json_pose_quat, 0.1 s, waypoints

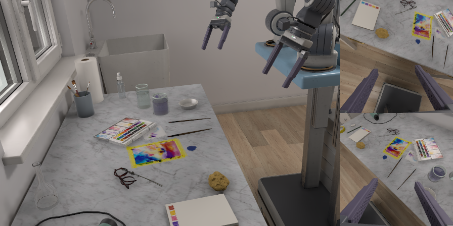R 607 -81 1062, 45 50 -74, 63 -77 -14, 80. L 488 355 1054, 46 -5 -89, 39 -89 25, 80. Camera 853 1334 1415, -3 -91 -41, -99 7 -9
{"right": {"position": [0.607, -0.081, 1.062], "rotation": [0.178, -0.888, -0.291, -0.309], "gripper": 0.080}, "left": {"position": [0.488, 0.355, 1.054], "rotation": [0.078, 0.945, 0.224, 0.225], "gripper": 0.080}}

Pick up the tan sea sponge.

{"right": {"position": [0.607, -0.080, 1.062]}, "left": {"position": [0.520, 0.383, 1.024], "rotation": [0.088, 0.965, 0.076, 0.236]}}
